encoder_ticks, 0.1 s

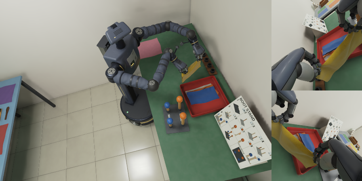R joints 86 0 -86 93 42 -105 96, 534 88 217, 13 -6 -99, 97 -20 14, 0, tips 17 49 121, 23 62 125, 6 63 124, -10 43 56, -22 42 51. L joints 61 55 -49 97 77 -63 -5, 610 248 217, 13 -6 -99, -77 62 -14, 0, tips 15 -42 122, 23 -56 125, 6 -55 124, -10 -43 56, -22 -41 51. Torso joints 696. Base. Camera 811 -790 1489, -39 38 -84, 88 43 -21
3025,2047,1074,3109,2522,852,3143,0,17,49,121,23,62,125,6,63,124,-10,43,56,-22,42,51,2744,2669,1485,3148,2923,1335,1988,0,15,-42,122,23,-56,125,6,-55,124,-10,-43,56,-22,-41,51,696,0,0,2048

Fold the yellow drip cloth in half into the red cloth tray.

3026,2047,1074,3113,2522,849,3145,0,17,56,118,22,56,123,6,59,122,-11,42,56,-21,42,51,2743,2672,1486,3153,2923,1335,1990,0,17,-52,118,22,-51,122,6,-51,122,-10,-43,56,-21,-41,51,696,37,-2,1987
